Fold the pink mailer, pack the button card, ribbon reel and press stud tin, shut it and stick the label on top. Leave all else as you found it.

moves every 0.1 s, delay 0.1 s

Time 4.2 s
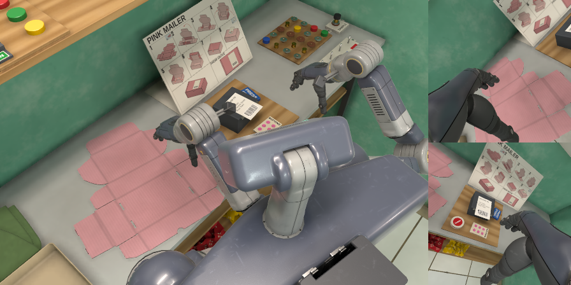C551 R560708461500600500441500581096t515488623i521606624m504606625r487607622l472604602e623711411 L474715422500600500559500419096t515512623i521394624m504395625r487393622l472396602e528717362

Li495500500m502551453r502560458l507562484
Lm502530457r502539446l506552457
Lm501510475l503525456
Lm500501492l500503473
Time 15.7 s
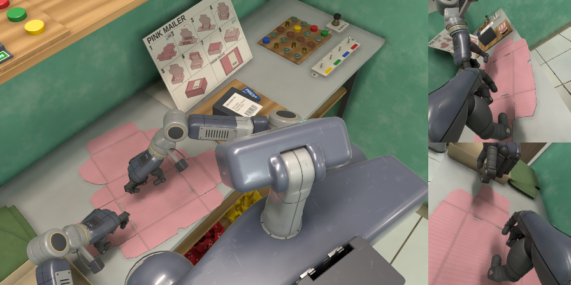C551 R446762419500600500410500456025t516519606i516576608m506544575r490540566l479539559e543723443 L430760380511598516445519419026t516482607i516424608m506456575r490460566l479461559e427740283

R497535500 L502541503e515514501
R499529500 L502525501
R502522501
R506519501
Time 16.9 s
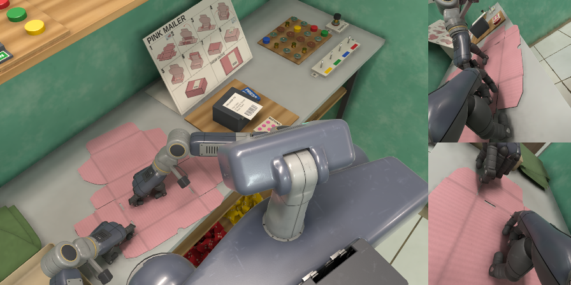C551 R446779420499600501410499457018t515525603i517573605m506544572r490540563l479539557e545731439 L431776381511598516445519419026t516482607i516424608m506456575r490460566l479461559e433745283

Rt501496503i500500503m500500497r500500497l500501498 L499500503
Rt501496503i500501503m500500497r500501498
Rt501495503m500500499
Ri499502503m500500501r500501501l500500501
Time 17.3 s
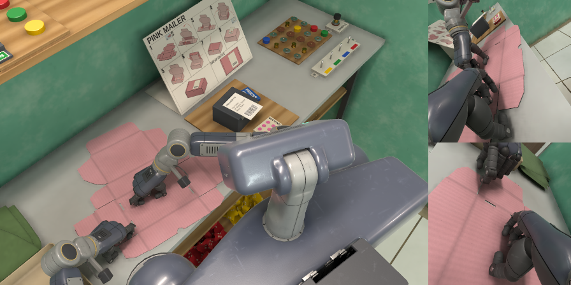C551 R446779420499600501410499457018t516525603i517572604m506544567r490541560l478540554e545731439 L431776381511598516445519419026t516482607i516424608m506456575r490460566l479461559e432745283

Rm500500503r500500502l501499502
R504518500i499503503m500500503r500500503l501499503 L500502501
R504516501m500500503 L501508502
R504515501r500500502 L503509504
Rm500500502l500500501 L505505505t501500500
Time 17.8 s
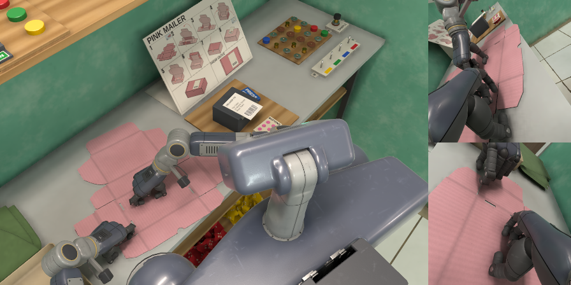C551 R446779420499600501410500457018t516524604i517572605m506544571r490541563l479539557e545731439 L431778381511598516445519419026t516482606i516424608m506456575r490460566l479461559e433745283

R504515500 L507505506
Rr500500501l500500501 L506504505
L505503504
L503501503
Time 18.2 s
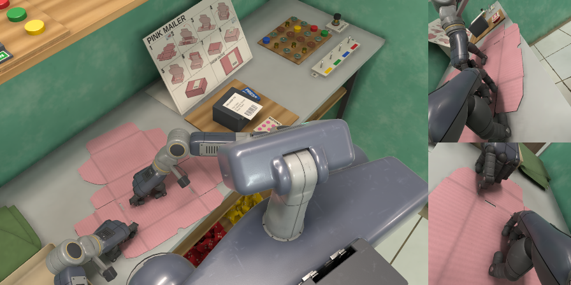C551 R446779420499600501410500457018t516524604i517572605m506544572r490541564l479539558e545731439 L432778383510598515445519419026t515481606i516424608m506456575r490460566l479461559e433746284

Rm500500501 L503497502t502500501
L503493502
L505489503
L506486504t502499499
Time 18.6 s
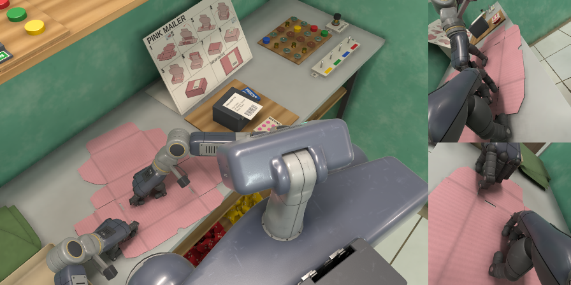C551 R446779420500600500410500457018t516524604i517571605m506543573r490541565l479539558e545731439 L433777383511598516445519419027t515483607i516424608m506456575r490460566l479461559e432746285

Rt500495502 L509484506
L513483508t503497498
L510486506
L497493498
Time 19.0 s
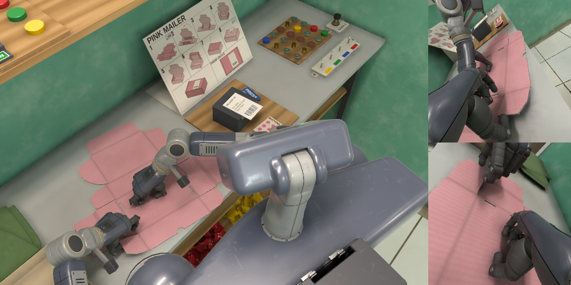C551 R446779420500600501410500457018t515524604i517571605m506544573r490541565l479539558e545731439 L435770385511598516445519419028t516483607i516424608m506456575r490460566l479461559e429744286

L488502491t501498499e502497492
L486515490t499500500e506500491
L490523493t498501501
R504515500 L497524498
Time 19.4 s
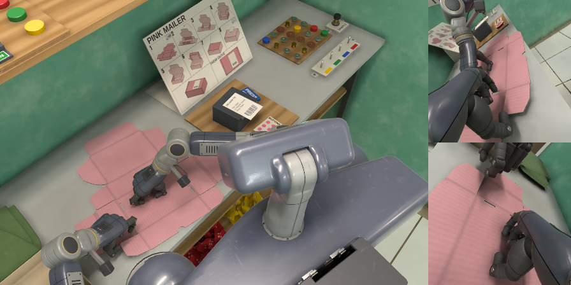C551 R446779420499600501410500457018t514524604i517571605m506544573r490541565l479539558e545731439 L432771382511598516445519419025t518480606i516424608m506456575r490460566l479461559e430744284

L505519504
L513509510
L518497513
L520484514
